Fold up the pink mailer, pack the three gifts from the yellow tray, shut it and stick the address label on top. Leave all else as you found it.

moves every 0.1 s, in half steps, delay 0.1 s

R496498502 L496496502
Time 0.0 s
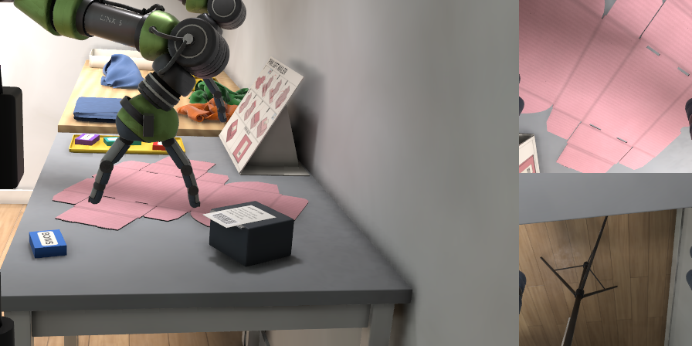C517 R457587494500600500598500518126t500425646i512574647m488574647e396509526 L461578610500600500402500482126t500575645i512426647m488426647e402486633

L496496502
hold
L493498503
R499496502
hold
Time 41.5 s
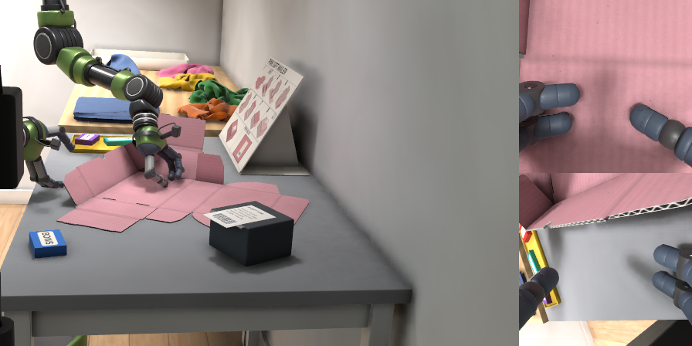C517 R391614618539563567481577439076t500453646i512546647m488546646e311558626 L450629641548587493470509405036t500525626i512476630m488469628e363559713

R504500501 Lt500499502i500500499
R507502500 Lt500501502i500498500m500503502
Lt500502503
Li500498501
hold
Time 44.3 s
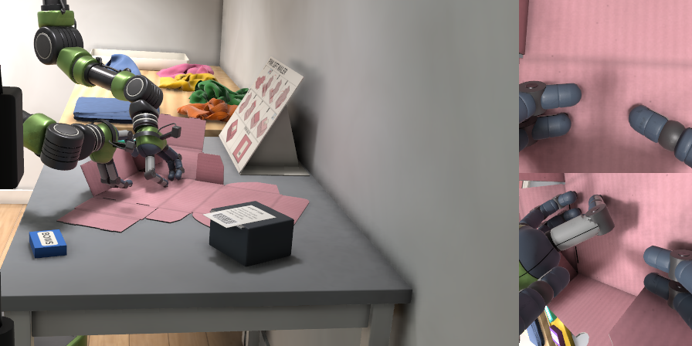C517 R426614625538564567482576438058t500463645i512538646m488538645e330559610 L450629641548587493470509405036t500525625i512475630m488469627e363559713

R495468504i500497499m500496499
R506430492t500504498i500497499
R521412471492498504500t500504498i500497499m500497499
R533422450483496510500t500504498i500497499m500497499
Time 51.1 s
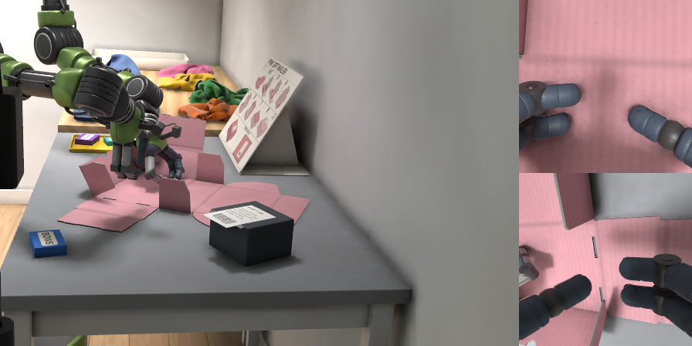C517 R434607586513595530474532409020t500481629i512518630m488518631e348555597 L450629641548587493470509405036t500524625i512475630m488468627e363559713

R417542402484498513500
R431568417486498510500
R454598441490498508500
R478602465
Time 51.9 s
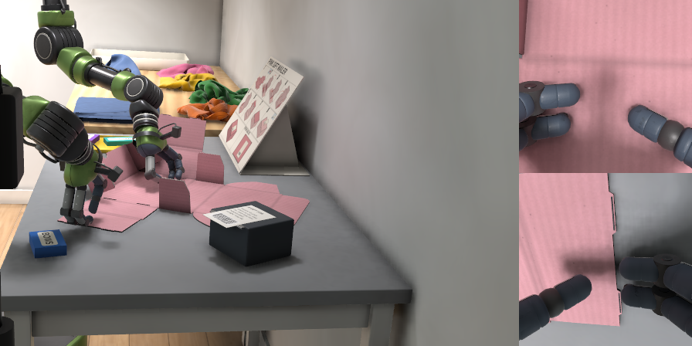C517 R418626567506598520474521406020t500481629i512518630m488518631e347554593 L450629641548587493470509405036t500524625i512474630m488468627e363559713

R502500501
R502502501 Lt500502503
R506516502 L496534509i500499500
R511530505 L496536509m500503503
R515530513
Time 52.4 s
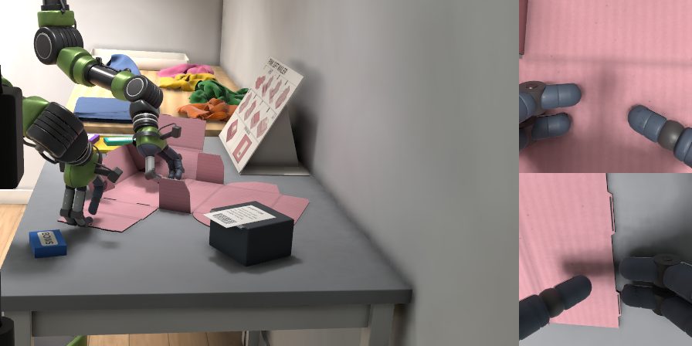C517 R419627567506598520474521406020t500481629i512518630m488518631e348554592 L450629641548587493470509405036t500524625i512475630m488468627e363559713

R512520521
R511508522 Lm500504503
R507506522i500500501 Li500501500
R506504519
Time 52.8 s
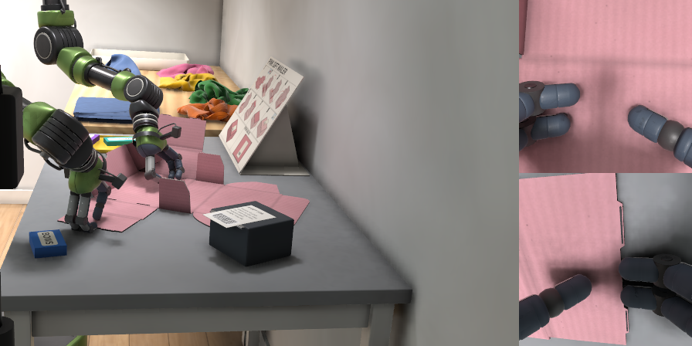C517 R420630569506598519474520406021t500481629i512519630m488519630e348554593 L450629641548587493470509405036t500524625i512474630m488468627e363559713

R504502515
R505494513m500496500
R504484512i500495499
R504472515i500493499m500493499 Li500499500
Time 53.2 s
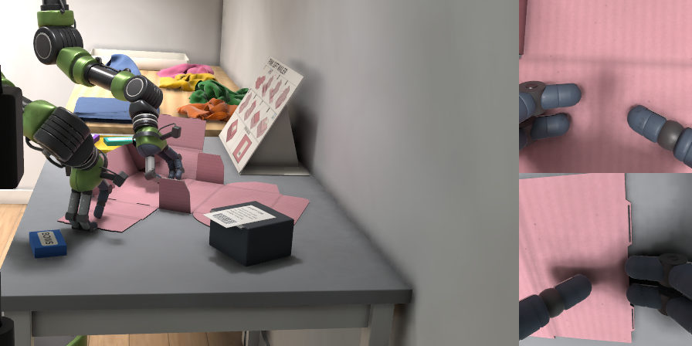C517 R420629570506598519474520405025t500481629i512523632m488523632e348554594 L450629641548587494470509405036t500524625i512475630m488468627e363559713

R505462518i500492497m500491497
R507456525i500490497m500490497
R510454531i500489496m500489496
R512458538501500496500i500488495m500487495
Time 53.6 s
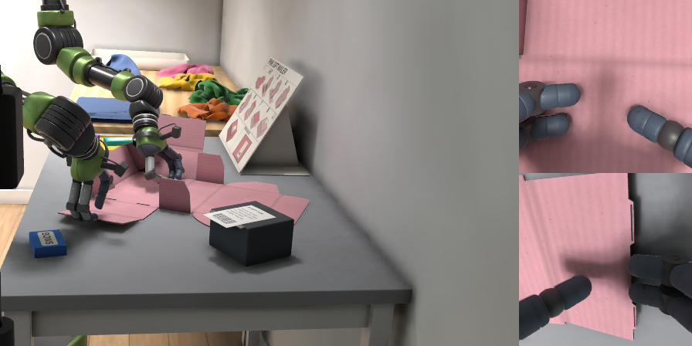C517 R421622571506598519474520405025t500481629i512524633m488524633e346555596 L450629641548587494470509405036t500524625i512474630m488468627e363559713

R512462545501500491500i500487495 Li500501500
R512470545499500487500i500487495m500486495
R511480540499502487500i500488496
R498494499509502487500m500491499
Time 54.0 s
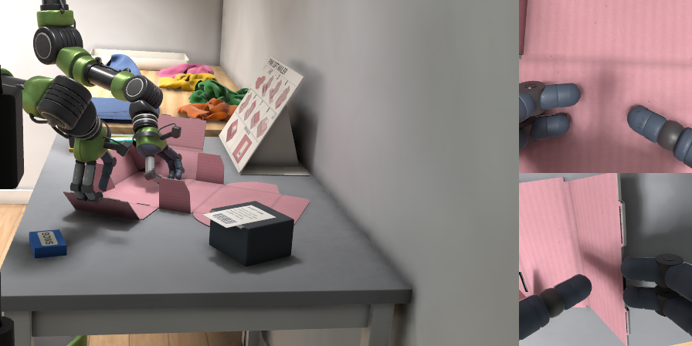C517 R422614576511598518475520405016t500481629i512515628m488515627e342557600 L450629641548587494471509405036t500524625i512475630m488468627e363559713

R486506451519502487500i500497500m500496502
R482538429528500495500i500503502m500500503 Li500499500
R488564438529496504500i500507503m500506503 Lt500501503i500500499
R495574472525494510500i500507503m500508503 Lt500500503
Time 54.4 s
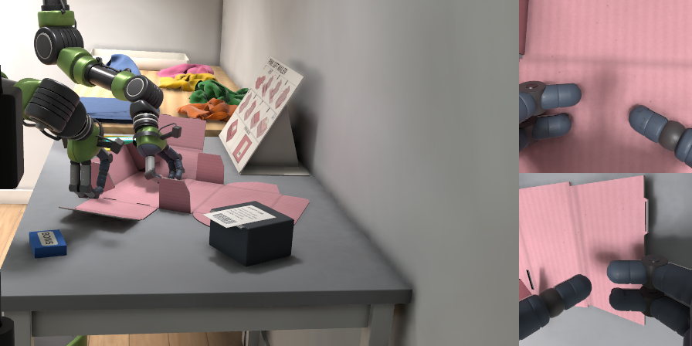C517 R420617570516595528476531408012t500481629i512511628m488510628e345555593 L451629641548587493470509405036t500525625i512475630m488469627e363559713

R502562501518494510500i500505502m500507502 Li500501500m500504503
R508538530i500503501
R514516546
R514486549
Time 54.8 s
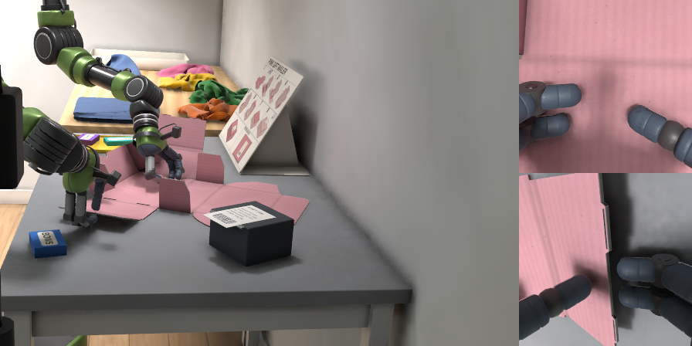C517 R420626570511592538477539411019t500481629i512517630m488517630e351552588 L451629641548587493470509405036t500524625i512475630m488468627e363559713

R513458544497502498500 Lt500502503i500499500m500504503
R513428541496504492500
R514410549498506486500 Lt500502504
R519402567499508480500
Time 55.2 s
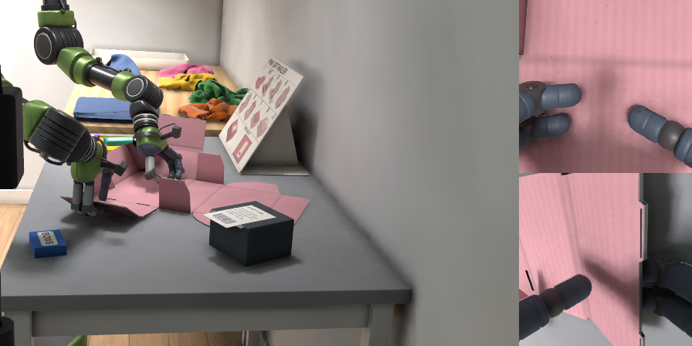C517 R422619577513592536476538411020t500481629i512518631m488518630e345555596 L451629641548587493470509405036t500524625i512475630m488468626e363559713

R525404586501510478500
R529418601500512476500
R533432613501512474500
R534452619505512472500
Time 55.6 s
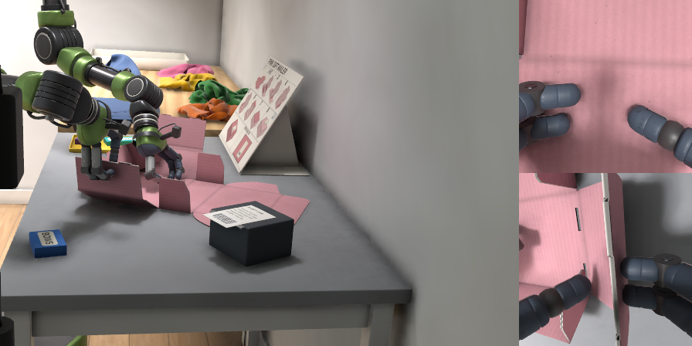C517 R426603591527590534476540412020t500481629i512518631m488519631e335559606 L451629641548587493470509405036t500524625i512474630m488468627e363559713

R535470620510510473500
R532488608521508478500
R529502594529506484500
R525514579536502487500
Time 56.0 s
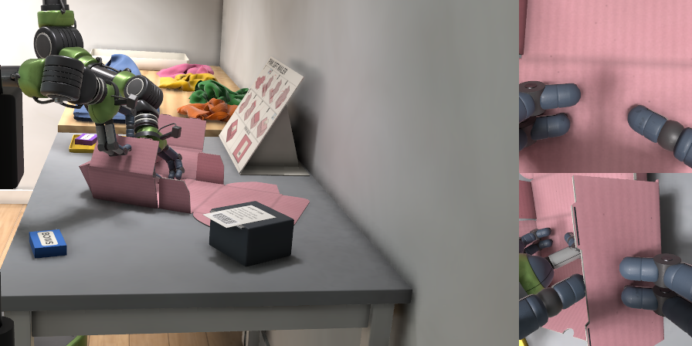C517 R431597610541583537478549416023t500478631i512518631m488518629e327560611 L450629641548587493470509405036t500524625i512474630m488468627e363559713

R522524569540502489500t500504498m500500503
R521528561537500489500t500505497i500499499m500501502
R519530553533502491500t500505497i500497499m500499500
R517526546526500494500t500501500i500500501m500500501
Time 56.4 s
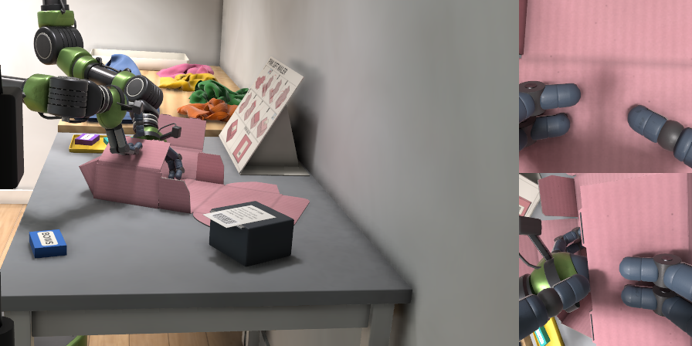C517 R435600622546571553481566428020t500481629i512518630m488518630e327560611 L450629641548587493470509405036t500524625i512474630m488468627e363559713

R513524536521502495500t500499501i500501501m500500501
R510518524514500498500
R508510510507500497500t500496501i500504500m500503501
R501490491490502500500t500488500i500512500m500514501
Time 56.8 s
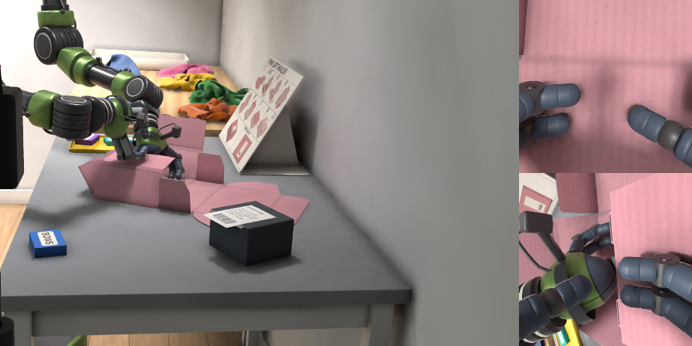C517 R436602628548564560482575436019t500481629i512518631m488517630e328560611 L450629641548587493470509405036t500524625i512474630m488468627e363559713

R496466475472502502500t500487500i500512500m500518501
R492450463458504504500m500519500
R491442457454504507500m500515500
R491440454452506505500
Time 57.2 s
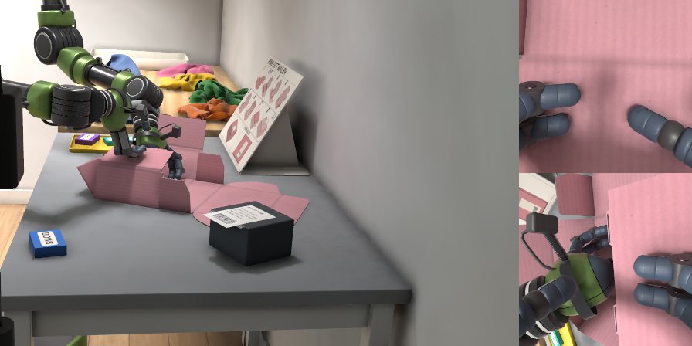C517 R435597624548572550481564425046t500468630i512530631m488533631e324560613 L450629641548587493470509405036t500524625i512474630m488468627e363559713

R492438455452506505500m500505500
R492440455452506505500m500501500
R498444454454504507500m500498500
R524464448458502514500m500494500
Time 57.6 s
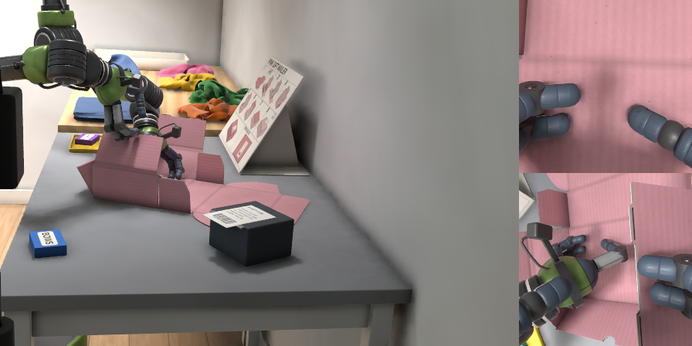C517 R433587616547584526477541412050t500468630i512530631m488539631e323560613 L450629641548587493470509405036t500524625i512474630m488468627e363559713

R557488437464500523500m500493500
R587512429469498530500m500494500
R603528423473496535500m500496500
R609538425476496534500
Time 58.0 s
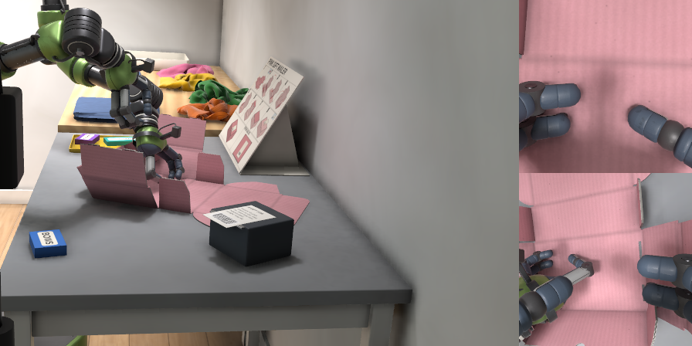C517 R441585605536593508474518405047t500468630i512530631m488533631e341558608 L450629641548587493470509405036t500524625i512474630m488468627e363559713

R604548429479496534500
R580574446482498526500
R551602465488498516500t500504500i500496500m500497500
R525624486t500512500i500488500m500488500
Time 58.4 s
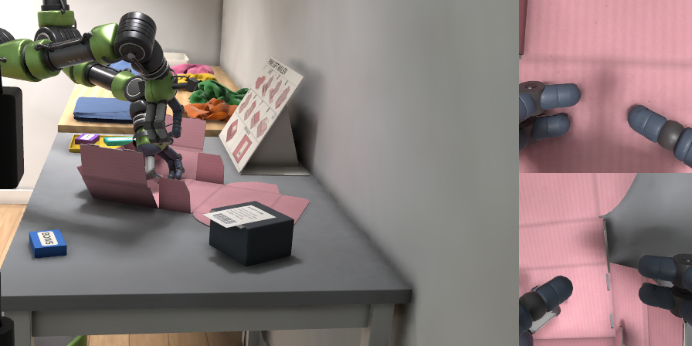C517 R457594594519598497474502404046t500468630i512530631m488531631e361551602 L450629641548587493470509405036t500524625i512474630m488468627e363559713

R510630497t500512500m500488500
R504614505t500502499i500498499m500498499
R504586512t500508496i500493497m500494498
R505552511t500502499i500498499m500499499
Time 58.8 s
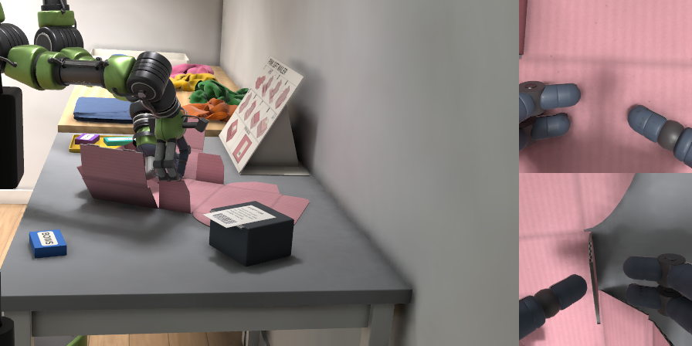C517 R459614593517598496474500403028t500477629i512521631m488522630e363550602 L450629641548587493470509405036t500524625i512474630m488468627e363559713

Rt500509497i500493498m500493498
Rt500512494i500491496m500490496
Rt500499501i500500501m500500501
R502502501499500502500t500495504m500502503
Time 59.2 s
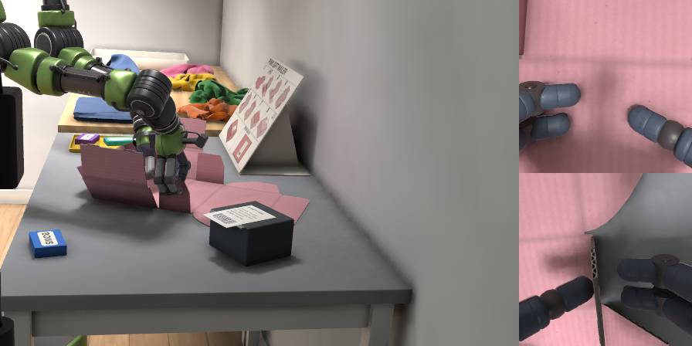C517 R459619594517598496474500403009t500488625i512513627m488514627e363550602 L450629641548587493470509405036t500524625i512474630m488468627e363559713

Rm500504503
hold
hold
hold
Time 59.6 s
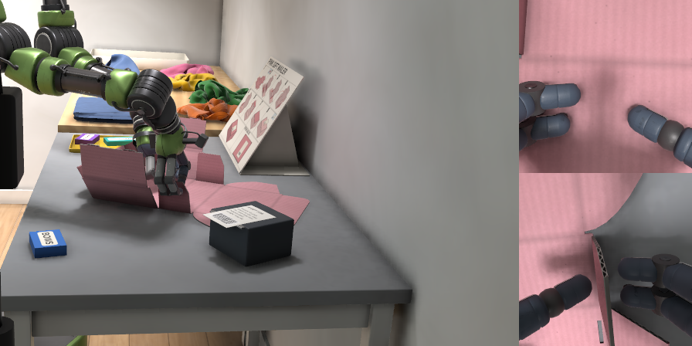C517 R459619594517598495474500403019t500481630i512517630m488518631e364550602 L450629641548587493470509405036t500524625i512474630m488468627e363559713

hold
R503500500
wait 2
R505514503t500505500i500496500m500495500
R508524506
R507524507t500505500i500495500m500495500
R505514503t500505500i500495500m500495500
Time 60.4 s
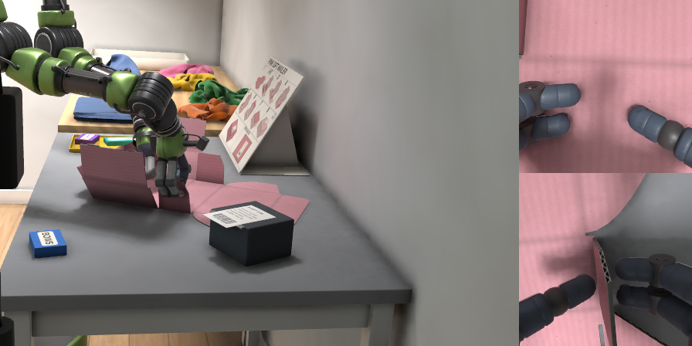C517 R460621595517598495474500403011t500486630i512514630m488514631e365549602 L450629641548587493470509405036t500524625i512474630m488468627e363559713

Rt500505500i500495500m500495500
Rt500505500i500495500m500495500
Rt500505500i500495500m500495500
Rt500505500i500495500m500495500
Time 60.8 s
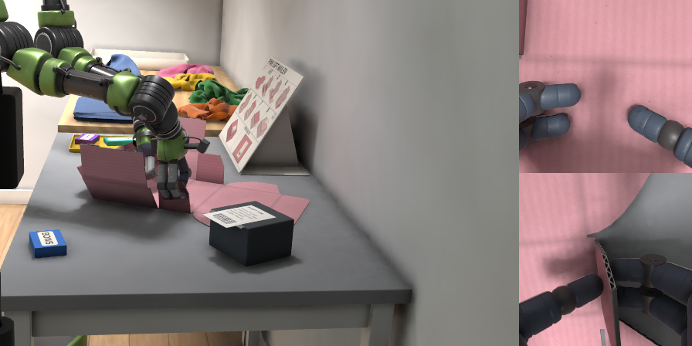C517 R460622595517598495474500403001t500491630i512509631m488508631e365549602 L450629641548587493470509405036t500524625i512474630m488468627e363559713

R499498502498500496500t500503498i500498499m500498499
R492494504495500494500t500508493i500494496m500494496
R485488507492500490500t500514488i500490492m500490492
R479482509489500488500t500514488i500489492m500489492
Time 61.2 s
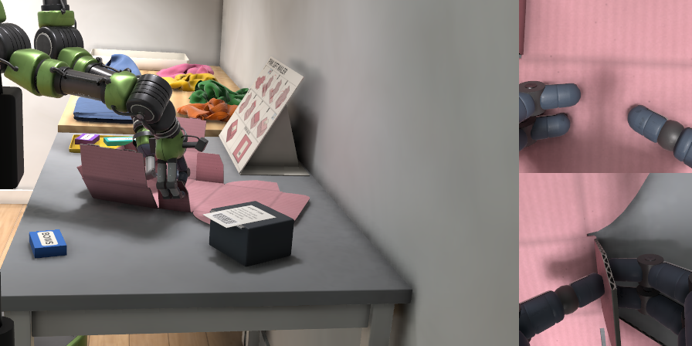C517 R459621595520598493474498403000t500493629i512508630m488507630e361551603 L451629641548587493470509405036t500524625i512474630m488468627e363559713

R472480512486500485500t500514490i500489494m500488493
R465480515485500482500
R458484517484498481500
R453488518484498481500m500488491
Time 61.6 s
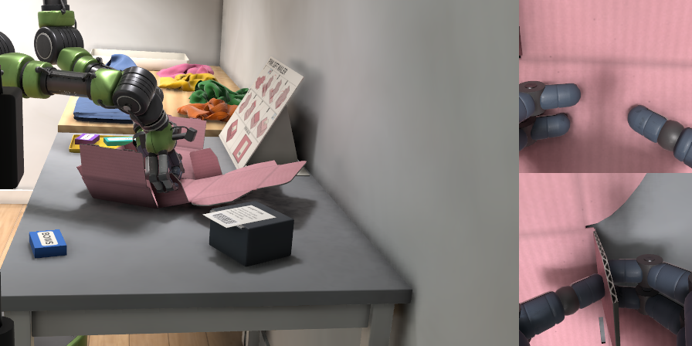C517 R455618597530594485474493404000t500493628i512507629m488507631e350556607 L450629641548588493470509405036t500524625i512474630m488468627e363559713

R450494519484498481500
R450500519483498483500
R451508517483496483500
R454516517483496483500
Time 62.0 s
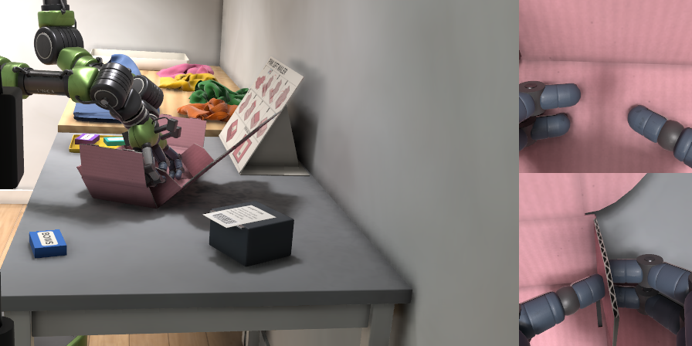C517 R448616599540588477473487404000t500493628i512507629m488507631e336559611 L450629641548587493470509405036t500524625i512474630m488468627e363559713

R457522516484496484500
R458526517486496485500
R464530516486496485500
R469532513486496488500 L495528511
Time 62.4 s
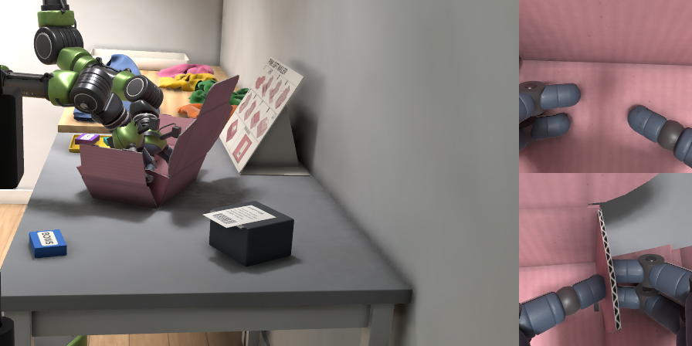C517 R442618601550581470473482405000t500494627i512508629m488507631e325560613 L450629641548587493470509405036t500524625i512474630m488468627e363559713

R476532510489496492500t500512492m500487489 L490492518
R484532506493496495500 L483450525
R491526506t500511494 L479408529m500502502
L482376526497498493500t500503502i500498501m500500502
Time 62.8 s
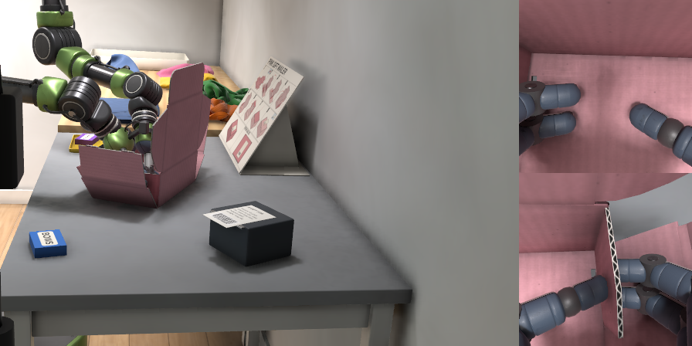C517 R439621602555577467474478406000t500495626i512510629m488507631e320560613 L448623644547588494470509405036t500526628i512474630m488472629e359560716

Rt500511493m500488492 L479388527493500483500t500503501
L481420521492500477500
L488458514494500481500i500499500
hold
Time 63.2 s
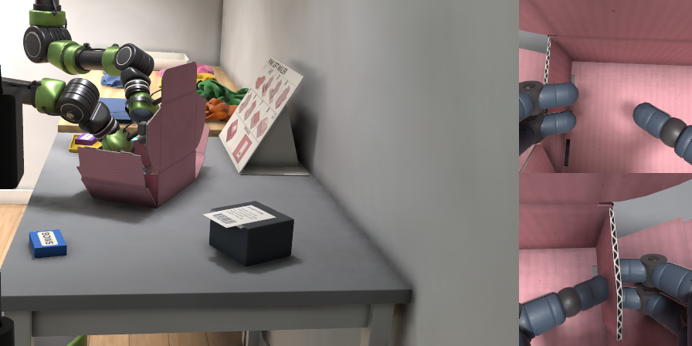C517 R439621602555577467474478406000t500495625i512510629m488507631e319560613 L446608647556582491471509405040t500529629i512473631m488472631e351560722

hold
hold
R500500500500500500500 L500500500
hold
hold
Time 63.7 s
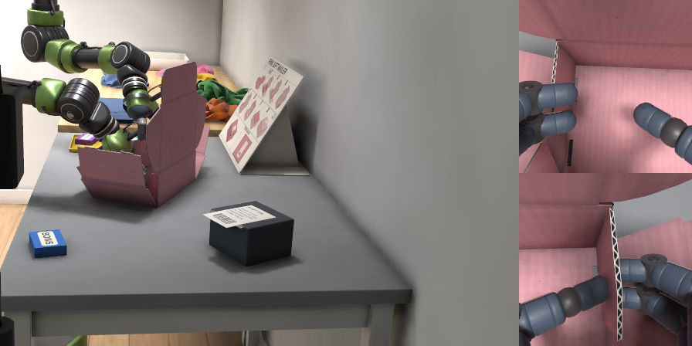C517 R439621602555577467474479406000t500495626i512510630m488507631e319560614 L446607648557582491472509405040t500529629i512472631m488472631e351560722

hold
hold
hold
R492514504500498503500 L496496502500500497500
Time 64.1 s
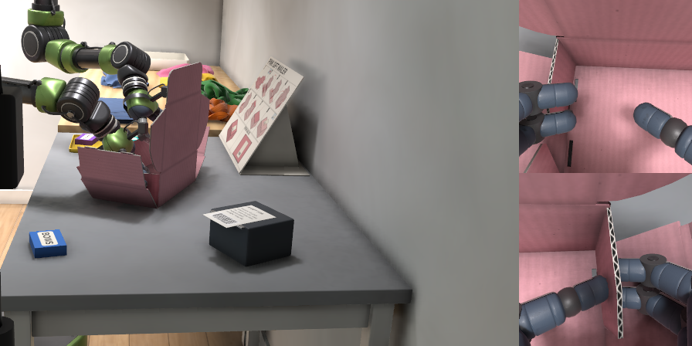C517 R439621602556576467474479406000t500495626i512510630m488507631e319560613 L446607648557582491472509405040t500529629i512472631m488472631e351560722

R489522505501498506500 L495492504496500492500
R489524505 L493486507492500480500
L489482509486502468500
L488482511484502460500
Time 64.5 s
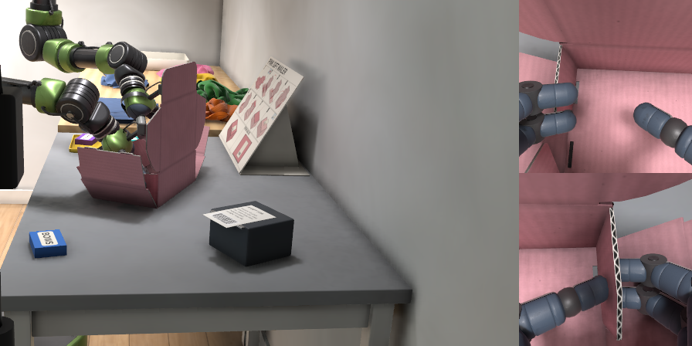C517 R439621602555577467474478406000t500495625i512510630m488507631e319560613 L445605648564576488472508404040t500529629i512472631m488472631e347559726

L488484511482502456500
L488488511482500456500
L488490511481500455500
L488494511481502455500
